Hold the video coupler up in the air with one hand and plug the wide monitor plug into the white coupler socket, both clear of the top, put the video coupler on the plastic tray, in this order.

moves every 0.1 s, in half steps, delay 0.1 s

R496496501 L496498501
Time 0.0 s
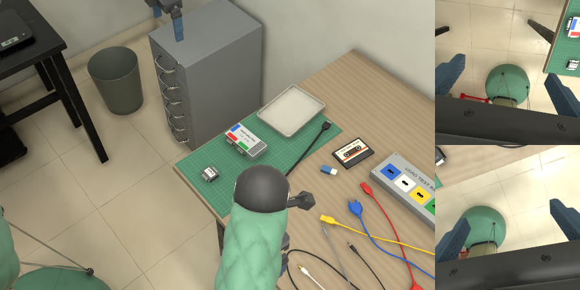C553 R513700337500600500553500415110e475663218 L462680484500600500553500415110e350652537

R497500507498500502500 L499500496500504500500
R499506515497498505460 L502506491502512498460
R498518531493494507460 L509516482503526495460
R498532549491492514479 L514524471503542493460
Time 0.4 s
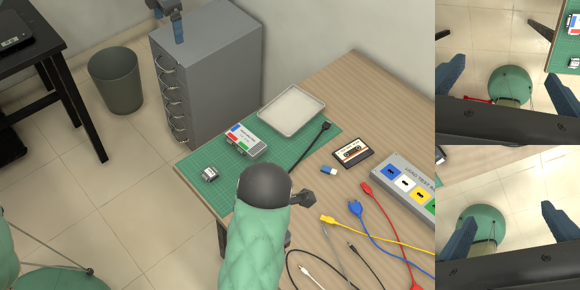C553 R513702340497600498554500416078e477663220 L463681483501600501547500412110e351652537

R499544566486490519500 L521534461502556489466
R500550578484488522500 L525542454502566487500e529532494
R498552582482486522500 L525542450502570487500e527532494
R498552582482486522500 L525542444500572488500e533534491
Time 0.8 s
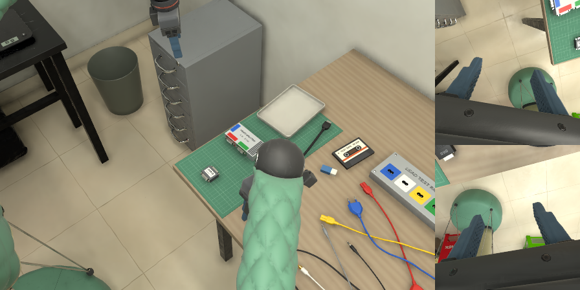C553 R514712355482598487561500421068e489663237 L468690474509600500503500400068e355657536

R500552580482486520500e557512629 L525542444498570488500
R500550580482488520500e549512631 L523544444495570487500
R498544570483488518500 L523542444493572487500
R501532553486492513500e527512594 L523544444492570489500
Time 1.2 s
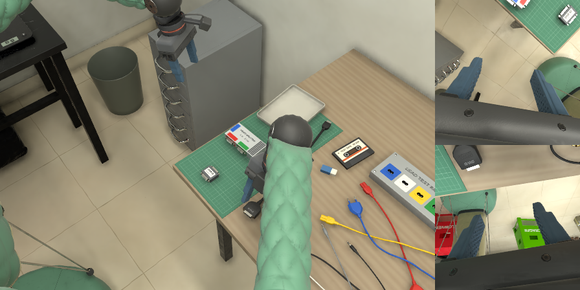C553 R514725372469590471569500427068e501664263 L474701461516598491451500413068e360664535

R501516535491494508500e517492572 L524538440492572489500
R497510517e509486545 L521544441490572490500
R497502505498498500500e505498525 L519546441488572492500
Re504494520 L521538443489572494500
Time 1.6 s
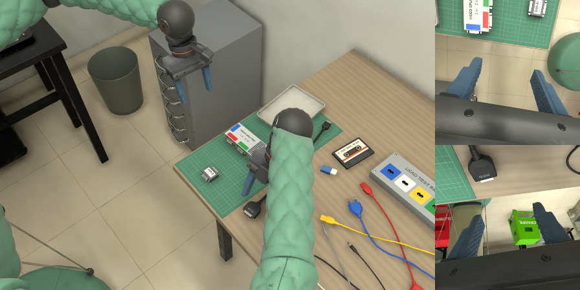C553 R515729379465587464571500430068e505663276 L479710448513596476413500451068e367675532

L519546443489572496500
R498498500 L518544447487570497500
L517542445487570498500
L515542446488570500500e571544449
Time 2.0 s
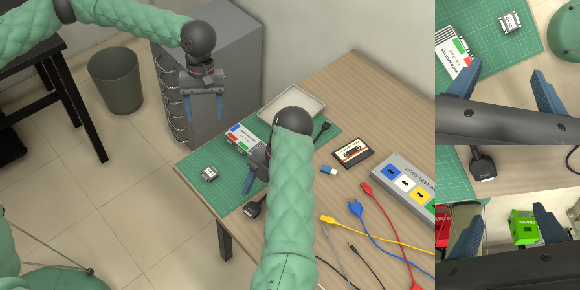C553 R515729379465586464572500430068e505662277 L484720436498593463400500505068e378685525

L514540448488570502500e572538444
L514544448489572504500e581536435
L515538454491566504500e576530433
L512534459491560506500e570524435
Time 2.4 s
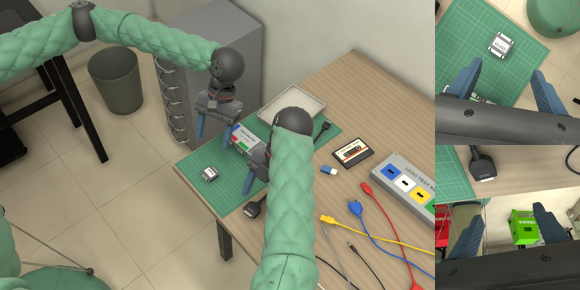C553 R515729379465586464572500430068e505662276 L488730424475589462417500555068e393693514

L508526470493546506500e558518443
L504518481496532503500e539512459
L500506492500516500500
L497500496500506500500
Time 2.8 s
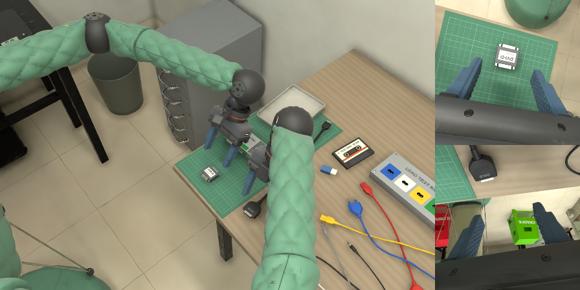C553 R515729379465586464572500430068e505662277 L490736418461587469438500578068e404696503

hold
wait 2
L498496500
hold
R494494501 L496494501
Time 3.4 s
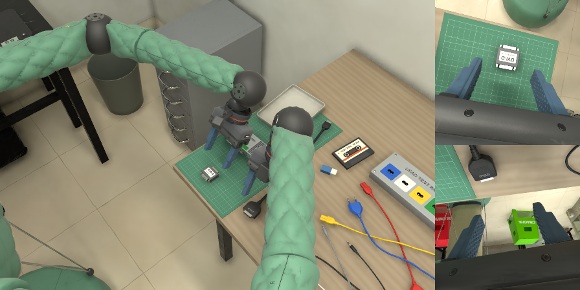C553 R515729379465586464572500430068e505662277 L490736418460586469439500579068e405696502

R494494501 L494494501
R496494501
hold
hold
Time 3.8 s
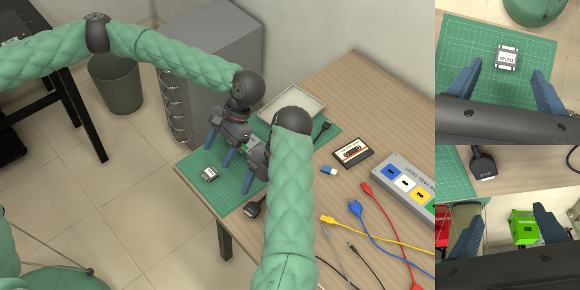C553 R515728379465586464572500430068e505662277 L490736418460587469439500579068e404696503

L496502499
L493510497
L489522494
L486532491
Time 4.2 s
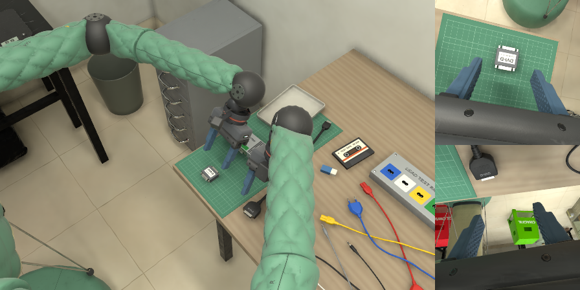C553 R515728379465586464572500430068e505662277 L489737418460587469439500579068e404697503

L483540489
L483542489
L486534491500498500500
L489522494
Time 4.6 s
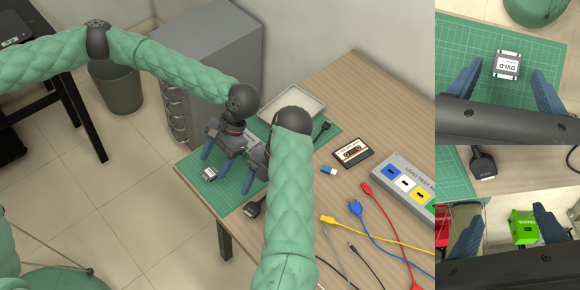C553 R515728379465586464572500430068e505662277 L486746416460586469439500579068e403702503

L493510497e503506495
hold
hold
hold
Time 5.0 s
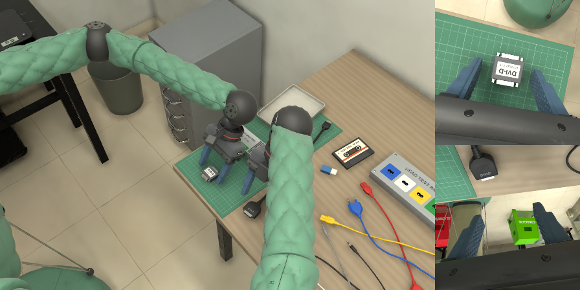C553 R515728379465586464572500430068e505662277 L485749415461587469438500579068e402703503

L496498501500500500460
L496498501500500500460
L498498500500500500460
hold
L498496500500500498460
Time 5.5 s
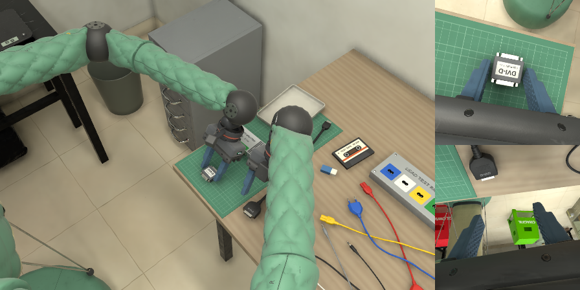C553 R515728379465586464572500430068e505662277 L485750415460586469438500579040e402704503

L496496501500500498490
L496496501500500500490
L498498500500500500490
hold
hold
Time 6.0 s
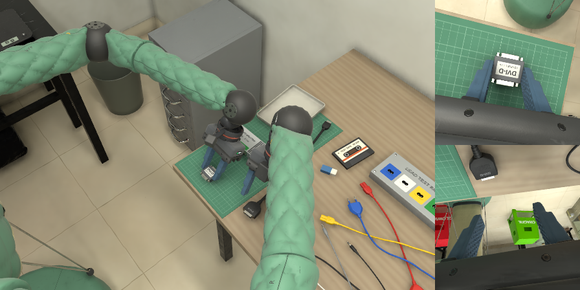C553 R515728379465586464572500430068e505662277 L485749415461587469438500579039e402704503

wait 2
L498488500
L498478500
L498460500500498500500
L498444498500492500500
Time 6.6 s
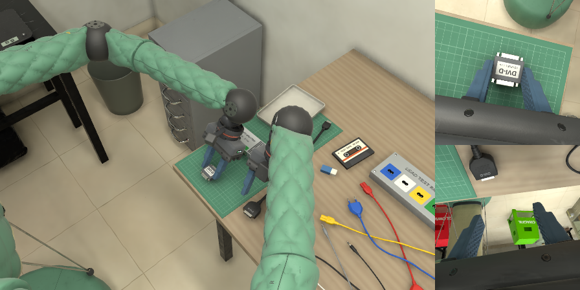C553 R515728379465586464572500430068e505662277 L485748415461587469438500579039e402703503

L502442498500480500500
L505450495500466500500e494486509
L511464494500448500500e485494515
L514478491500436500500e475508519
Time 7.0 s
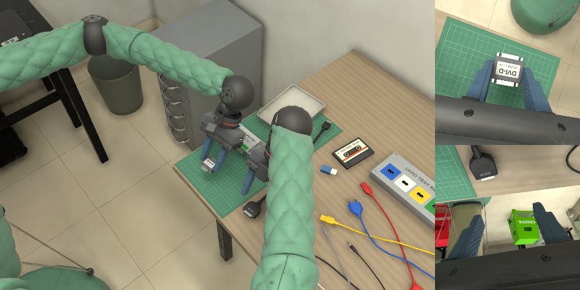C553 R515728379465586464572500430068e505662277 L486737414466587464427500568039e401699506

L513488491498432500500e472510522
L515488493498428498500
L517486494500426498500
L517486494500428500500
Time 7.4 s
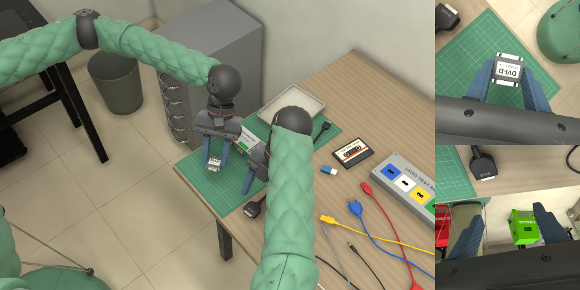C553 R515728379465586464572500430068e505662277 L490733412489587451403500523039e394699512

L518486496500426500500e481492516
R499498504 L516488497500428500500e483488516
R502504518 L514488499500428498500e488490511
R504512532 L515488501500428498500e495492505
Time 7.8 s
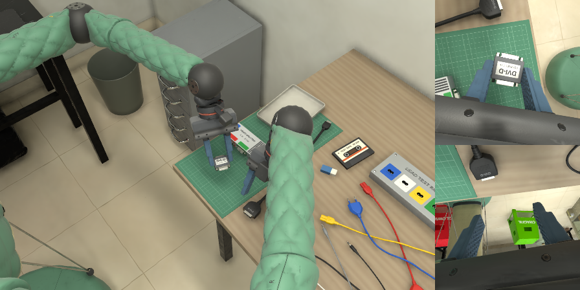C553 R515728379465586464572500430068e505662277 L494731411516587453405500468039e388696517

R508518547 L513488502498436500500e504490499
R509520555 L511492502498446500500e507492496
R509514543 L507494503500464500500
R503508526 L500492500500480500500
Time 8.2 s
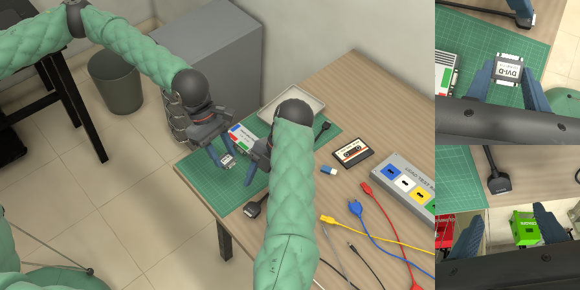C553 R517733389465586464572500430068e507664287 L498730411536586465431500427039e387693518

R498502513 L498494498500490500500
hold
L498496500
hold
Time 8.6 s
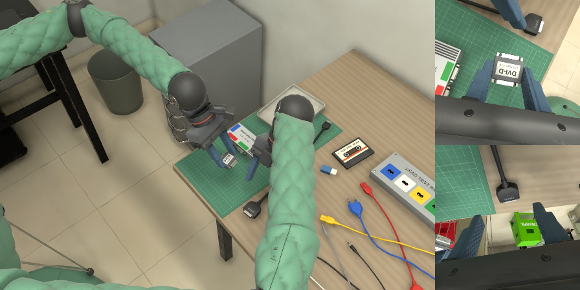C553 R518734392465586464572500430068e508664290 L498729411539587469439500421039e388692518

R498498498
R497502496
R495510495
R490522492
R485532487
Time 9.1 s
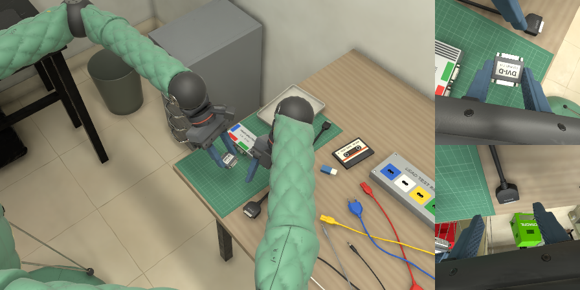C553 R518736392465586464572500430068e508665290 L498729411539587469439500421039e388692518

R482540483
R480544482500498500500
R482540483e500518502
R485532487e501516504
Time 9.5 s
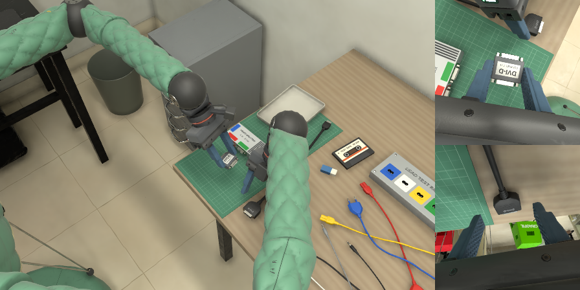C553 R514745388465586464572500431068e507670287 L498729411539587469439500421039e388692518

R490518492
R495508495
R498502498
hold
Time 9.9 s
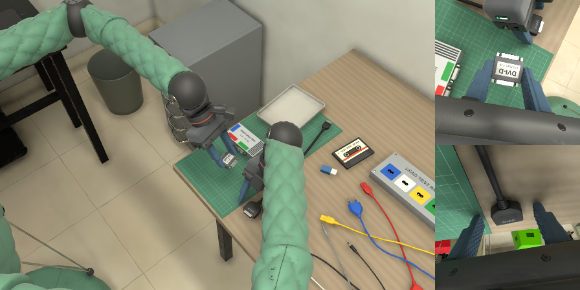C553 R513750386465586464572500431068e507671285 L498729411539587469439500421039e388692518

R496498501500500500460
R496498501500500500460
R498498500500500498460
R498496498500500498461
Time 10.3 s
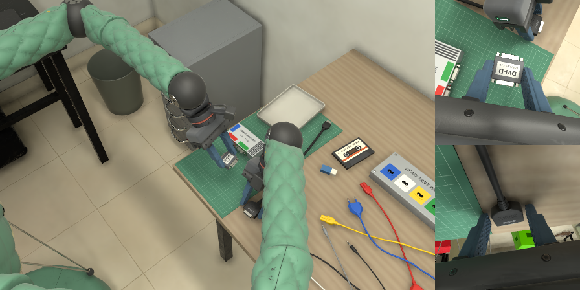C553 R512750386465586464572500431039e507671285 L498729411539587469439500421039e388692518

hold
R498496500
hold
hold
R498488500
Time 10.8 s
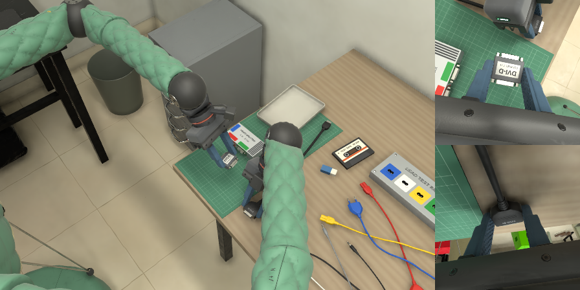C553 R513750386466587464572499431039e507671285 L498729411539587469439500421039e388692518

R498478500
R499458504
R500442510500502500500 L498496500500496500500
R508438529500506500500 L504496499500484500500
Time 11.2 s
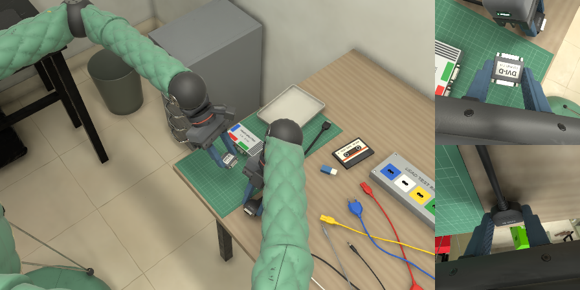C553 R513746386466587464572499431039e507670285 L498729411539587469439500421039e388692518

R516442550500512500500e505482552 L511498496500470498500
R527456570500518500500e507488574 L521498494502452500500e532498477
R533466583500520500500e507502586 L527498492502440500500
R531474583500520500500e504500591 L529494490502432500500
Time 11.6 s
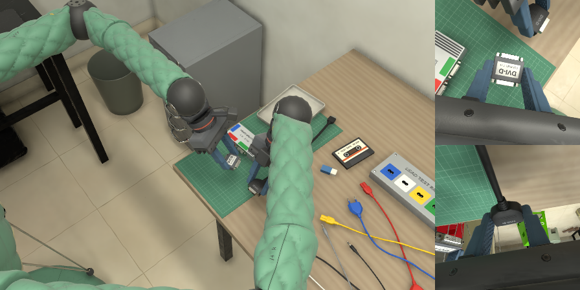C553 R517735396462586467566500425039e508665293 L501730411545587479458500409039e392692515

R525484572500518500500 L525504491500430500500
R519484555502514498500 L527498492500428500500
R511486534502510498500 L525494491500428500500
R503494516 L520496490502434500500e557506439
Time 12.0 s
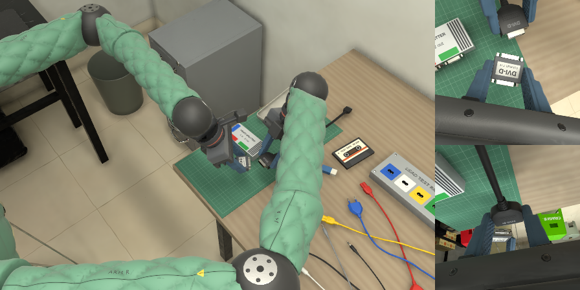C553 R524730412458586472555500417039e508664307 L508730409549587505510500400039e404691505

R499496504 L517496492502444500500e548504445
L511496496500462500500e533506461
L504498497500478498500
R496498503 L500498500500490498500
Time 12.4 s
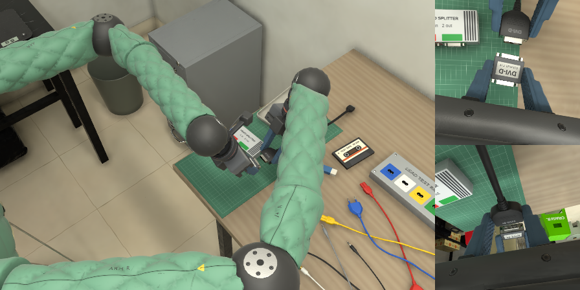C553 R525730414458587473554500416039e509664309 L513729407543587524549500413039e413691494

hold
hold
R498496498
hold
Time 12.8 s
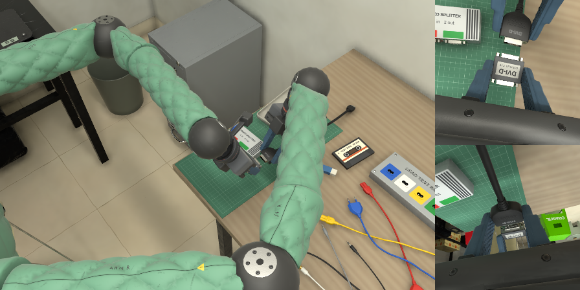C553 R524730414458586473553500415039e509664309 L513729407543587526553500415039e414691493

hold
R496496501
R492496500
R489494496
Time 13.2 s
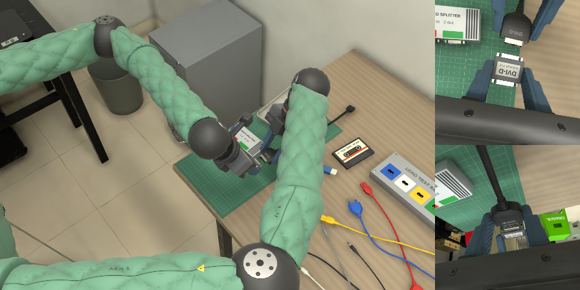C553 R524730414458586473553500416039e509664309 L513729407543587526553500415039e414691493

R487494495 L498496498
R489496494502498500500
R491496494
R489496494500500500500
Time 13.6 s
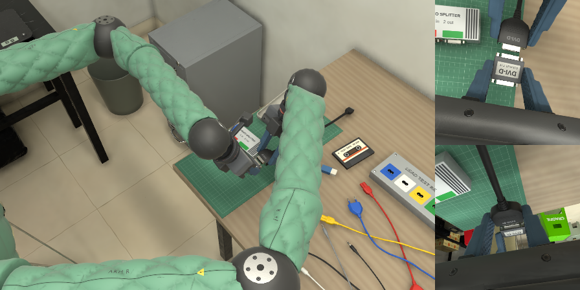C553 R522730413458587473554500416039e509664307 L513729407543587526553500415039e414692493

R487496497
R487496497
R487496495
R486496493
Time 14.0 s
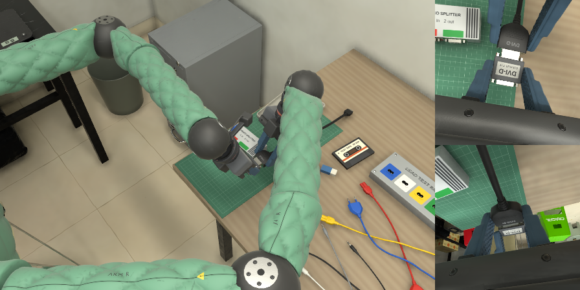C553 R521730412459587473554500416039e509664306 L512729407542587526553500415039e414691493

R484498493
R482498491
R480498492
R482498491
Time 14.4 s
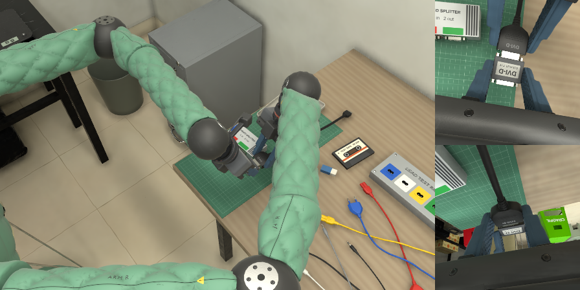C553 R519730411459588474554500416039e508664304 L512729406541587526553500415039e414692493

R484498493 L506498507
R485498495
hold
hold
R489498498
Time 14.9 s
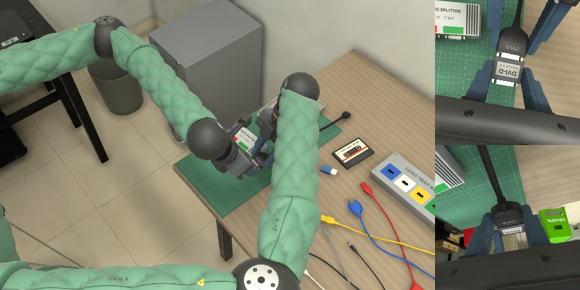C553 R519730410459588474554500416039e508664303 L511729406541587526553500415039e414692493

R492498500
R496498503
R501498506
R503498505 L503498505502500498500
